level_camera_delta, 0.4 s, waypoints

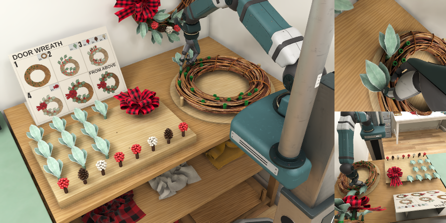R 43 876 1388, -54 80 -26, 72 60 35, 0, tips 16 42 123, 17 70 107, 6 43 74. Base. Camera 940, -2 64 77, 100 3 0

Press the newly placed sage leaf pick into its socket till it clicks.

R500513500500500500500t500501500i500501500m500500501 B500500500
